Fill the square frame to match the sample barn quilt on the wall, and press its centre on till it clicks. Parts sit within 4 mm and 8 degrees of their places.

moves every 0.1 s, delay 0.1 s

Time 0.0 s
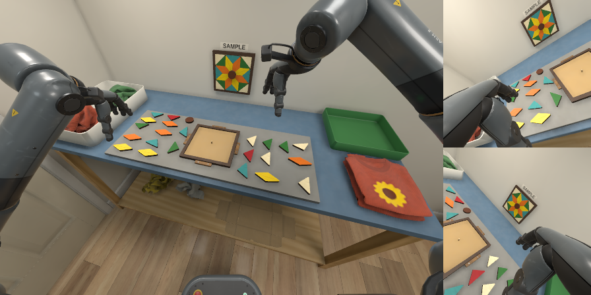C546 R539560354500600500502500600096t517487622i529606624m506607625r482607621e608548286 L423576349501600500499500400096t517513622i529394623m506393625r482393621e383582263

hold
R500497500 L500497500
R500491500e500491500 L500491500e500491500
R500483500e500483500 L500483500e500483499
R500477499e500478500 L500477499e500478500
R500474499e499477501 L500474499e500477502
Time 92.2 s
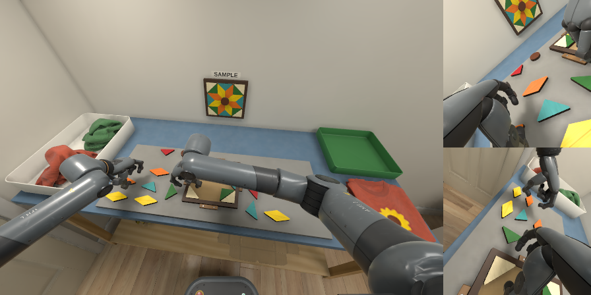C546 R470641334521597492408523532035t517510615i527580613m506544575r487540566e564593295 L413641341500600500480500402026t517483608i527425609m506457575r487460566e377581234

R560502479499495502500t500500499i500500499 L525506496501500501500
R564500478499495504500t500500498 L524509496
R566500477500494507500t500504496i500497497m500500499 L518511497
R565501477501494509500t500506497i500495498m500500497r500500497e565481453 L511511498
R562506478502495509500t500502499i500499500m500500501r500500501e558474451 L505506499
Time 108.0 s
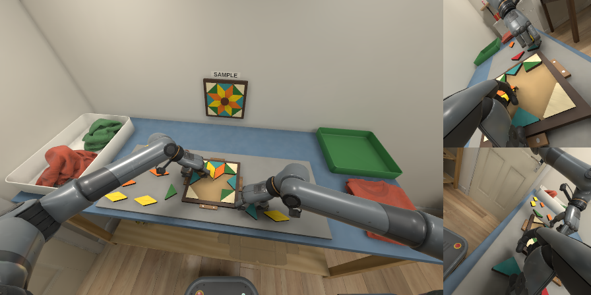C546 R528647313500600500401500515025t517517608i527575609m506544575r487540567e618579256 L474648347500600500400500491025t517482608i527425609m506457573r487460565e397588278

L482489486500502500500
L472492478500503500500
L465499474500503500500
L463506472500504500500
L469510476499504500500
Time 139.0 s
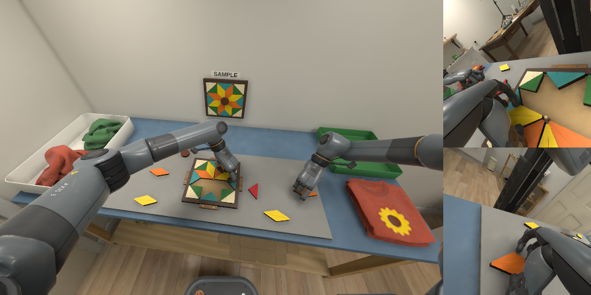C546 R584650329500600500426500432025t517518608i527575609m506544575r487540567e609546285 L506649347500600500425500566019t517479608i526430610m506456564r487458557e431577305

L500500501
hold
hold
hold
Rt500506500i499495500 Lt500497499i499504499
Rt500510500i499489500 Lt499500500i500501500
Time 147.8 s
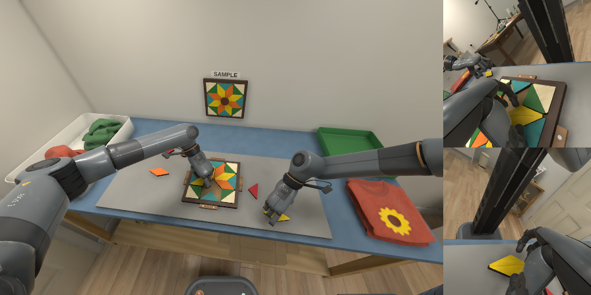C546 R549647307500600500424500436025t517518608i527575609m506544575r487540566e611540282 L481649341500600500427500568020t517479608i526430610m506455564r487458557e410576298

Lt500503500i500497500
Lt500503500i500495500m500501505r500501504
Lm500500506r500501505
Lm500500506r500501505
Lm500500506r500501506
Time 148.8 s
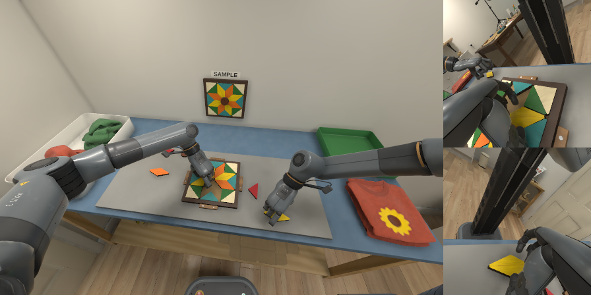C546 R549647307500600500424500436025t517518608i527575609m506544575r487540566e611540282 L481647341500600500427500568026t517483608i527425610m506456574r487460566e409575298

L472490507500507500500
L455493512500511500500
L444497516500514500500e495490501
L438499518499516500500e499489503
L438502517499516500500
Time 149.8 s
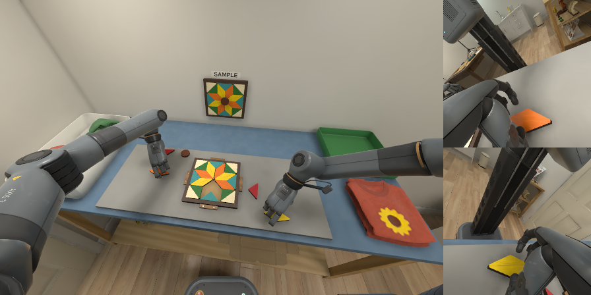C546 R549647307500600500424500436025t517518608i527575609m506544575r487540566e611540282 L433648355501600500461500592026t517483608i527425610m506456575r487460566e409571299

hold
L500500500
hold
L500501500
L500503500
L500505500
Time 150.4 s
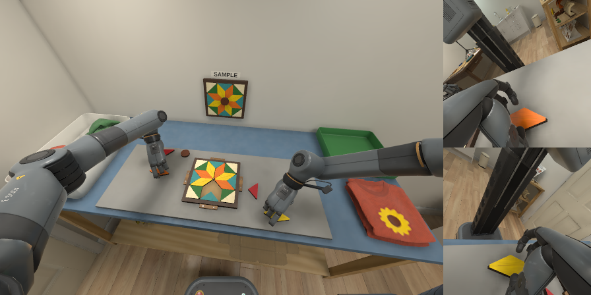C546 R549647307500600500424500436025t517518608i527575609m506544575r487540566e611540282 L432648356500600500462500592026t517483608i527425610m506456575r487460566e410571300

L500507500
L500507500
L500505500
L500502500
hold
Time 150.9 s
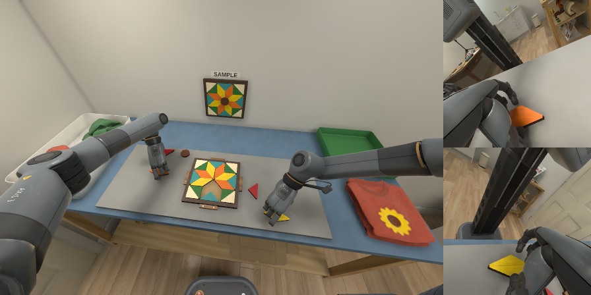C546 R549647307500600500424500436025t517518608i527575609m506544575r487540566e611540282 L432652356500600500462500592026t517483608i527425610m506456575r487460566e412573300

hold
Lt500494499i499506499
L500500500t500489499i499511499
Lt500497499i500502499
Lt500503500i500501500
Lt501501499i500503499
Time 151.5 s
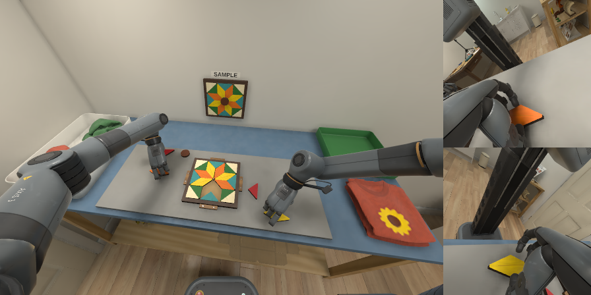C546 R549647307500600500424500436025t517518608i527575609m506544575r487540566e611540283 L432652356500600500462500592020t517478608i526429609m506456575r487460566e412573300

Lt501498499i500505498m500500497r500500498
Li500504499r500500497
Lt500495499i499505498m500500497
L500498499t500495499m500500497r500500497
L500494499i499507498m500500497r500500497
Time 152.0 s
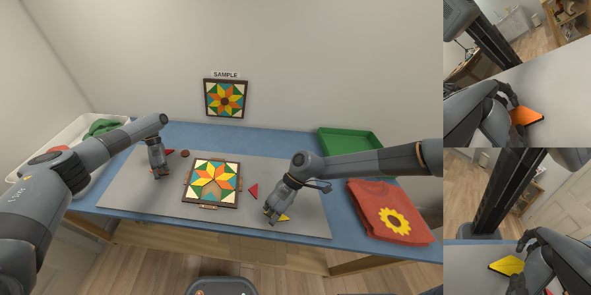C546 R549647307500600500424500436025t517518608i527575609m506544575r487540566e611540282 L432652356500600500462500592020t517479608i526430609m506456572r487460564e412573300

L504488499500498500500m500500497
L511483496500493500500t500494498m500500497r500500497e486490494
L523484491500485500500e480490489
L538488486500475500500m500500497r500499497
R500499500 L548493481500469500500
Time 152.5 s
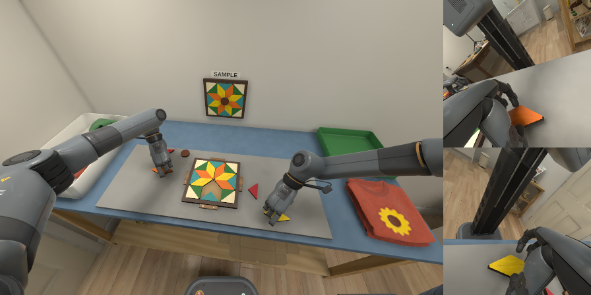C546 R549647307500600500424500436025t517518608i527575609m506544575r487540566e611540282 L440645353499600501446499584020t517479608i526430609m506456567r487460559e405569297

L553497479500465500500m500500497
L556500478500463499500t501495498m500499498r500499499e480500482
L556501479500463499500e483500483
L554502480501464499500e487501486
L552504480501466499500e492503490
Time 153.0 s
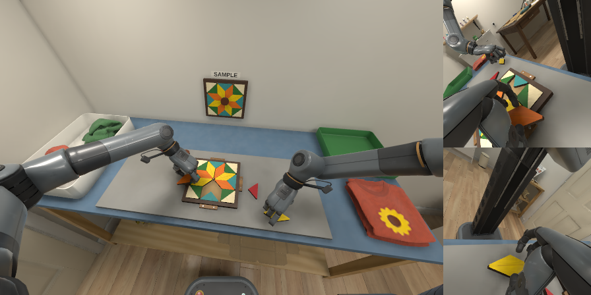C546 R549647307500600500424500436025t517518608i527575609m506544575r487540566e611540282 L469644341498600500405498533020t517479608i526430609m506455564r487458557e394569288

L544503483501472499500
L531503488501481499500
L517502494501489499500
L507501498
L501501500500499499500
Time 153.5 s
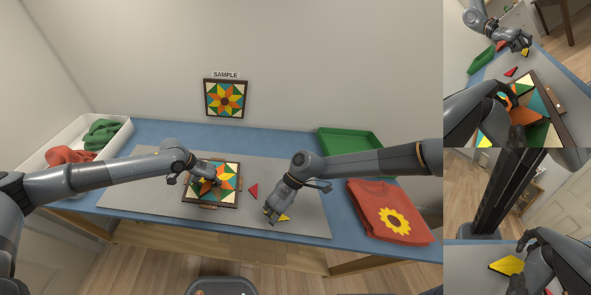C546 R549647307500600500424500436025t517518608i527575609m506544575r487540566e611540282 L487645334499600500400499495020t517479608i526430609m506455564r487458557e393572286

hold
hold
R500502500 L500503500
R500504500 L499506500
R499506500 L499507499
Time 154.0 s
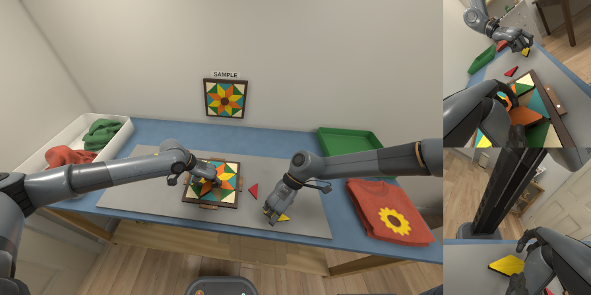C546 R549648307500600500424500436025t517518608i527575609m506544575r487540566e611540283 L487646334500600500400500495020t517479608i526430609m506455564r487458557e393572286

R499507500 L500506500
R500506500 L500504500
R500504500 L500503499
L500502499
R500500500 L499501499
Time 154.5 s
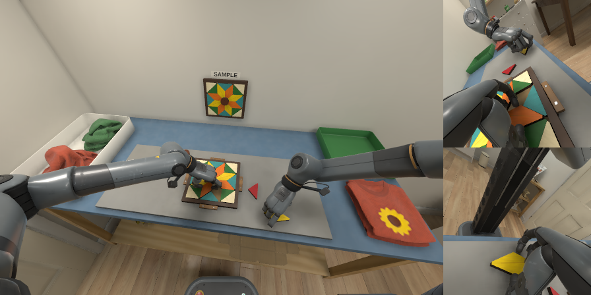C546 R549650307500600500424500436025t517518608i527575609m506544575r487540566e610542284 L487649334500600500400500495020t517479608i526430609m506455564r487458557e393574285

hold
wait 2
Rt500506500i499495500 Lt500497499i500504499
Rt500509500i499492500 Lt501500500i500501500
Rt501502499i500498499 Lt500501500i500499500
Rt501502499i500498499m500500497r500500497 Lt500502500i500498500
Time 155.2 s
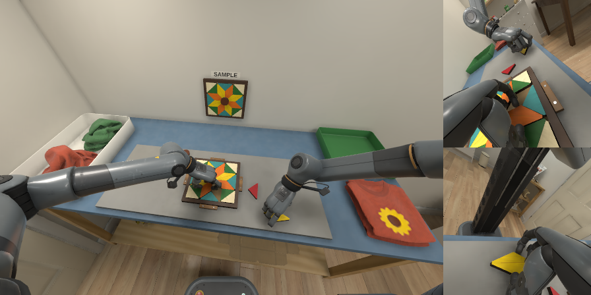C546 R549650307500600500424500436019t517522608i526571609m506544575r487540566e610542284 L486649333500600500400500495020t517479608i526430610m506455564r487458557e393574285

Lt499503500i500497500
Rt500503499i500497499m500500497r500500497 Lt500506501i501492500m500501505r500501504
Rt500504499i500496499m500500497r500500497 Lt500505500i501494499m500500506r500502506
Rt500505499i499495499m500500497r500500497 Lt500503500m500500506r500502506
Rt501506499m500500497 Lm500500506r500500506
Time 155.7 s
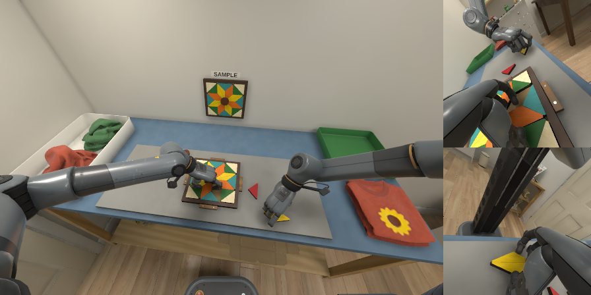C546 R549650307500600500424500436019t517522607i526571608m506544571r487541563e610542284 L486649333500600500400500495029t517484609i527423609m506456568r487459560e393574285

Ri500494499m500500497r500500497 Lm500501505r500500504
R500498500m500500497 L500498500
R500494500m500500497r500501497 L500494500m500500502
R496488502500502500500 L498489503
R489482505500506500500t500507498m500501498 L494488510
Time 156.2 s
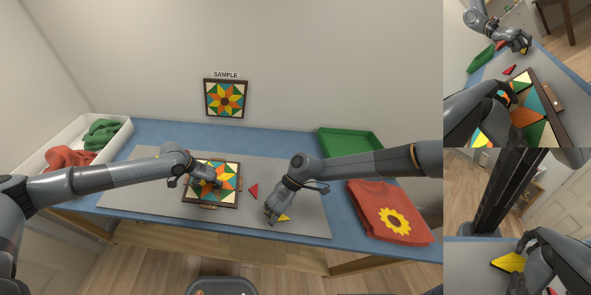C546 R549649307500600500424500436019t517522608i526570609m506544566r487541559e610541283 L486648333500600500400500495030t517485608i527423609m506456574r487460566e393573285

R477482511500513500500m500501498r500501499 L486489522
R463488518500521500500 L478493535
R452494524500526500500 L473496545
R447498526500529500500 L471498550500500499500
R446500527501531500500 L470499551
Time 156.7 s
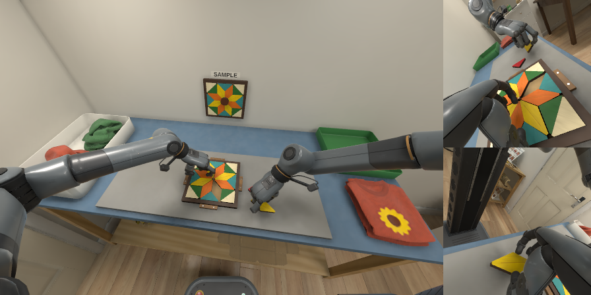C546 R534642315500600500408500461019t516522608i526571609m506545564r487542557e607539287 L478643349500600500400500495030t517485608i527423609m506456575r487460566e394571288

R446500527501532500500 L470500551e522500519
R447501525501530500500 L471502549500500500500
R451503524501528500500 L472507547
R459504521502524501500 L476511539
R472504515502517501500 L484510527
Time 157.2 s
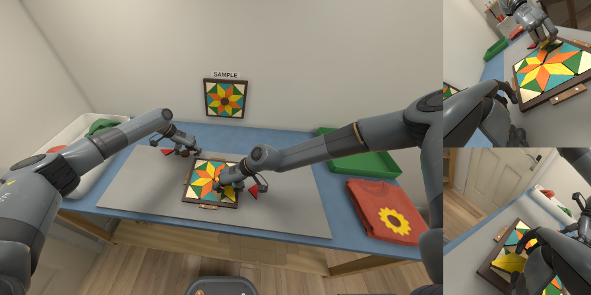C546 R505643329501600499402501517019t516522608i526571609m506545564r487542557e590538301 L462644377501600500400501495030t517485608i527422609m506456575r487460566e409572299

R485503508501510500500 L491507514
R494501502 L496503505
hold
hold
L500501500500500500500
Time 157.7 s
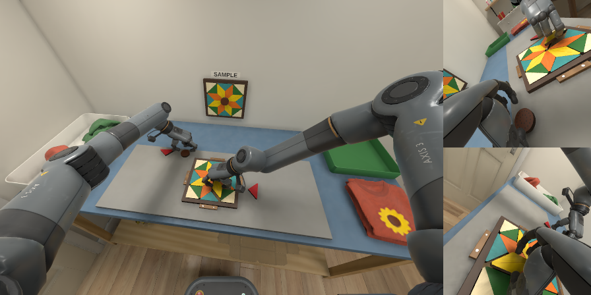C546 R496644334500600500406500534019t516522608i526571609m506545564r487542557e580536305 L457648385500600500400500495030t517485608i527422609m506456575r487460566e420573304

hold
hold
R498502499 L499502500
R496504497 L499505499
R497504498 L500508499
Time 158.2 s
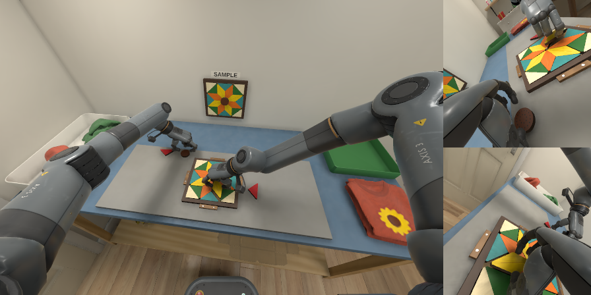C546 R495644333500600500406500534019t516522608i526571609m506545564r487542557e579537306 L457648385500600500400500495030t517485608i527423609m506456575r487460566e421573304

R499503500 L499508500
R500503500i499493497r500501499 L500506500
R501504499 L500503500
R500504499
R500504500
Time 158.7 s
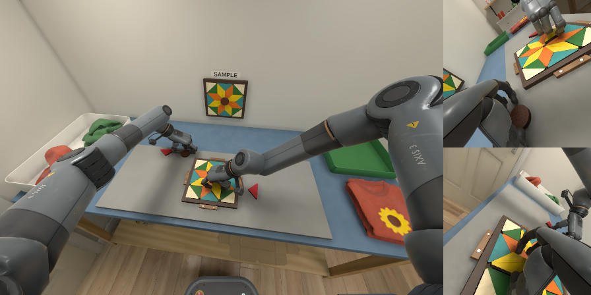C546 R495646333500600500406500534019t516522608i526571609m506545564r486543556e579538306 L457652384500600500400500495030t517485608i527422609m506456575r487460566e423574304

hold
hold
hold
Rt501505499i500495498 L500500500t500498499i500503500
Rt500502500i500498500 Lt500492499i499508500
Rt500499500i500501500 Lt500488499i499512500
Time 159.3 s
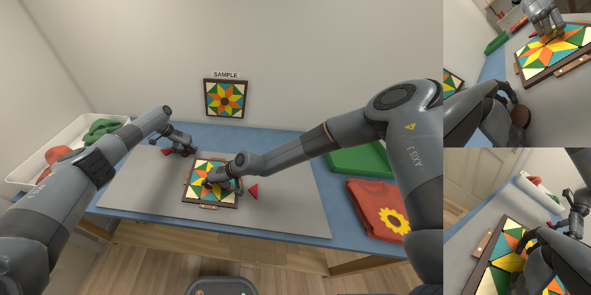C546 R495647333500600500406500534019t516522608i526571609m506545564r486543556e579539306 L457652385500600500400500495029t517485608i527423609m506456575r487460566e423574304

Rt500498500i500502500 Lt500491500i499505500
Rt500497500i500503500 Lt501499499i500501499m500500499
Rt500496500i500504500m500499504r500499503 Lt501498499i500502498m500500497r500500498
Rm500499507r500497506 Lr500500497
Rt501498500m500498507r500498507 Lt501496499i500504499m500500497
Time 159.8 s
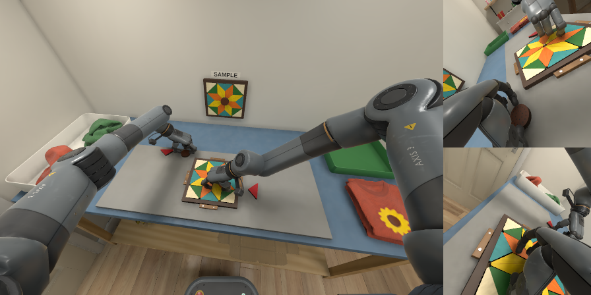C546 R495647333500600500406500534023t516519608i526573609m506545564r486543556e579539306 L457652385500600501400500495023t517481608i526427609m506456574r487460566e423574304

R500499500m500500506r500498507 L500500500m500500497r500500497
R500496500m500500505 L500496500
R501490500r500500503 L501491499m500500497r500499498
R508480499 L504485496t501495499i500506498m500500497r500499498
R518472498r500500501 L508481491e475492492
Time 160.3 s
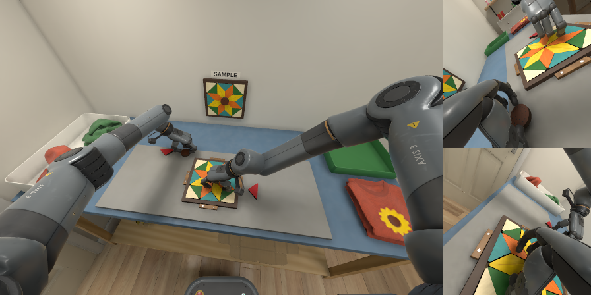C546 R496644333500600500406500534025t517518608i527575609m506543574r487540566e581535305 L457649384500600500400500495023t517480607i526427609m506456569r487459562e419573303

R534470498 L517484482t501494499i500507498m500500497r500500497
R548472498 L525490473
R556475497 L529496468
R560478497 L531498468500500500500m500499498r500499498
R560480498499500501500 L531500467
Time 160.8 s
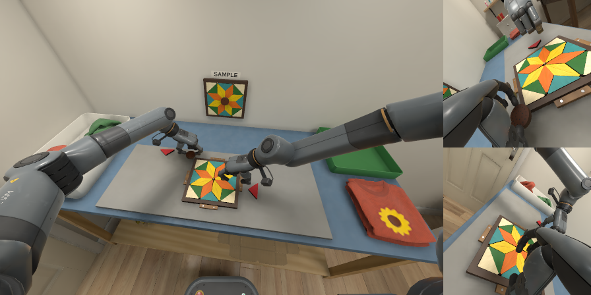C546 R516630332500600501406500534025t517518608i527575609m506544574r487540566e598525292 L467643373500600501400500495023t517480608i526428609m506456565r487459558e407572298

R560482498e541504451 L531500467
R560486497e538513449 L531501467
R561489498e530515452 L531500468500500500500
R559491498e520510459 L529501470
R555493498e512503467 L526503473
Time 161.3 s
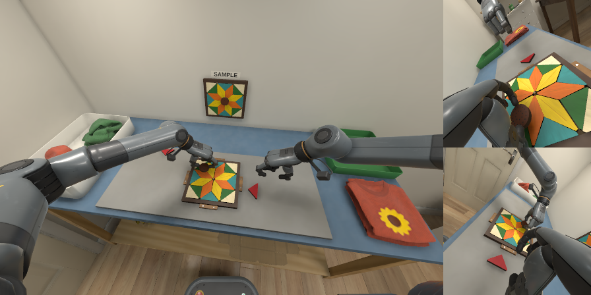C546 R549621330499600501406499534025t517518608i527575609m506544574r487540566e618529265 L484643355500600500400500495023t517481608i526428609m506455564r487458557e401572294

R540496499 L519504479
R524497500 L511503487
R511499500 L505502495
R503500500 L501501499
hold
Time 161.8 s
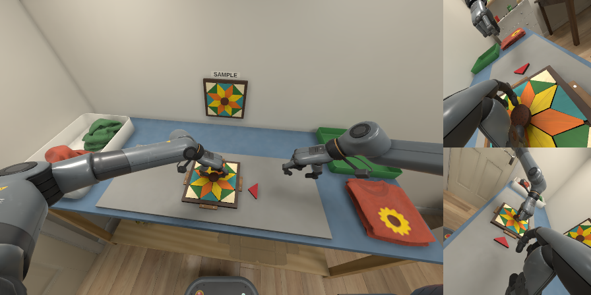C546 R568618329499600500406499534025t517518608i527575609m506544574r487540566e622529254 L493644345500600500400500495023t517481608i526428609m506455564r487458557e401573293

hold
R500500500 L499501500
L499502500
L499503501
L499504501
L500504500
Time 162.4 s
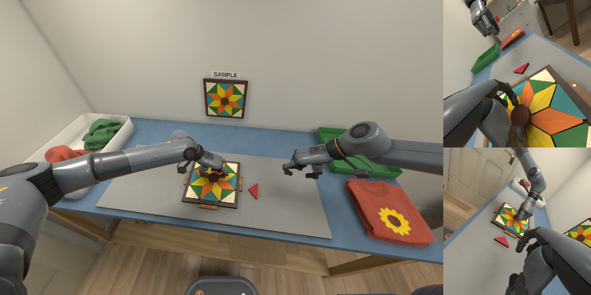C546 R568618329500600500406500534025t517518608i527575609m506544574r487540566e622529254 L493645345500600500400500495023t517481608i526428609m506455564r487458557e401574293

L500503499
L500503499
L500503500e501498502
hold
hold
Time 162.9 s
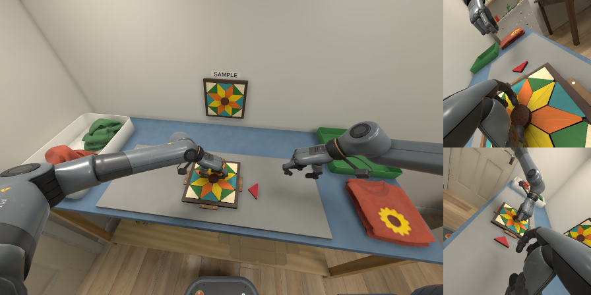C546 R568618329500600500406500534025t517518608i527575609m506544574r487540566e622529254 L493647345501600500400501495023t517481608i526428609m506455564r487458557e402574293

L500504500t501492498i499507498r500499500
L500507500t502490497i499509497
L500509500
L500512500
L500513500
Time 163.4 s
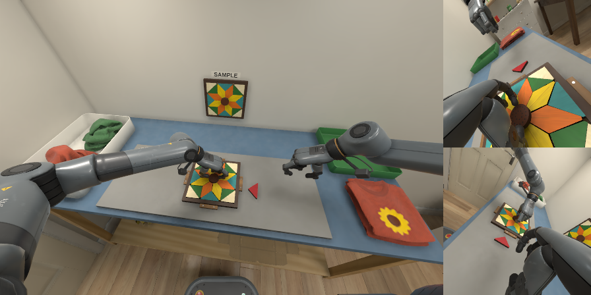C546 R568618329500600500406500534025t517518608i527575609m506544574r487540566e622529254 L493648346501600501400501495023t517481607i526427608m506455564r486457557e402574294

L500514500499499501500
hold
hold
L500509500
L500505500
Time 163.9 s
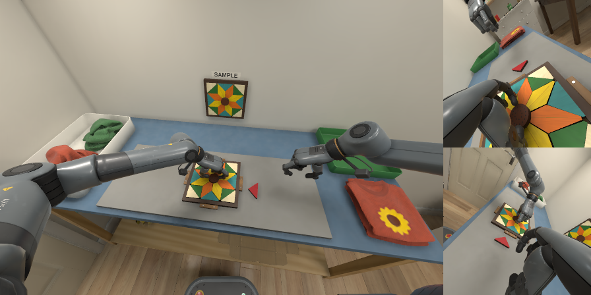C546 R568618329500600500406500534025t517518608i527575609m506544574r487540566e622529255 L493648346500600501400500494024t516481607i526428607m506455564r486457557e402574294

R501501502 L500502500
L500499500
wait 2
Lt501492498i499507498
Lt501497499i500502499
Lt500501500i500499500
Lt500502500
Li500498500
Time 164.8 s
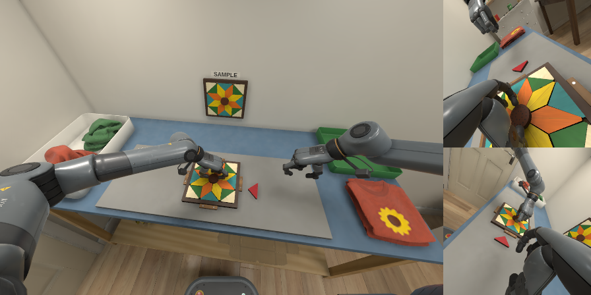C546 R568618329500600500406500534025t517518608i527575609m506544574r487540566e622529253 L493647345500600500400500494025t516482608i526427608m506455564r486457557e402574293

hold
L500499500m500500501r500500501
L500495500m500501505r500501505
L498490500t501500500m500500506r500502506
L491481498m500500506r500502507
L481474495m500500506
L465472492i500499501r500501503
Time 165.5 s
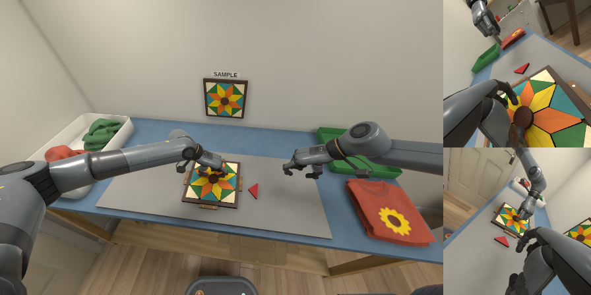C546 R568618329500600500406500534025t517518608i527575609m506544574r487540566e622529253 L491643344500600500400500494026t517483608i526426608m506455569r487459563e399571292

L450474489m500501504r500500502e467475473
L442477486e466471467
L438479486e469471463
L437482485e474470462
L438483485
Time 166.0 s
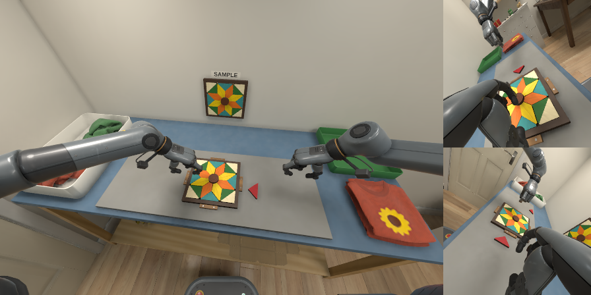C546 R568618329500600500406500534025t517518608i527575609m506544574r487540566e622529254 L465629339500600501400500494026t517483608i527425609m506456575r487460566e382558277

L438485486
L438488486
L440491487
L445493488499500500500
L460495491
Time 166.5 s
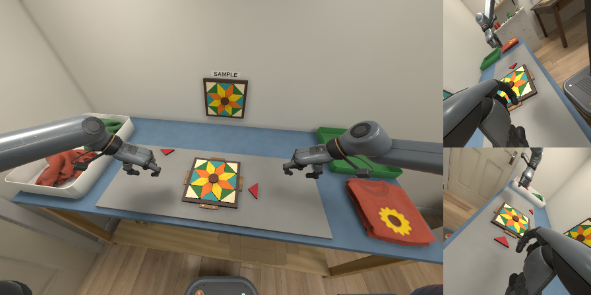C546 R568618329500600500406500534025t517518608i527575609m506544574r487540566e622529253 L430621332500600501400500493026t517483608i527425609m506456575r487460566e374542257

L474497495
L487499498
hold
hold
hold
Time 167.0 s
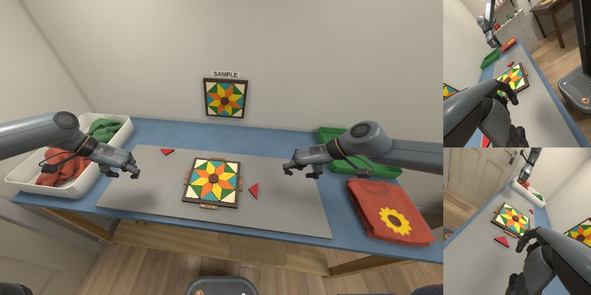C546 R568618329500600500406500534025t517518608i527575609m506544574r487540566e622529253 L418619329500600500400500493026t517483608i527425609m506456575r487460566e373538252

hold
hold
hold
hold
hold
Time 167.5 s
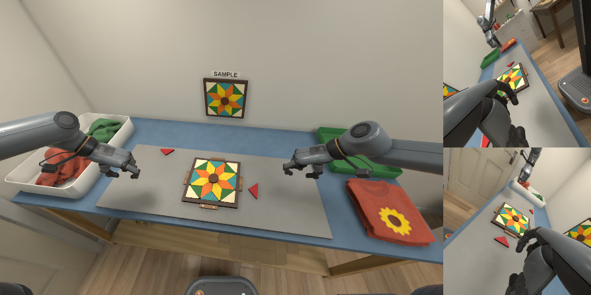C546 R568618329500600500406500534025t517518608i527575609m506544574r487540566e622529253 L418619329500600500400500493026t517483608i527425609m506456575r487460566e373538252

hold
hold
hold
hold
hold
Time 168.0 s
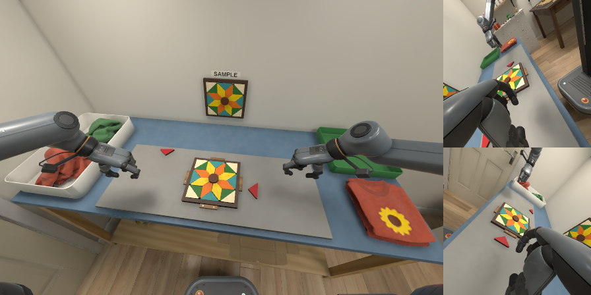C546 R568618329500600500406500534025t517518608i527575609m506544574r487540566e622529253 L418619329500600500400500493026t517483608i527425609m506456575r487460566e373538252

done
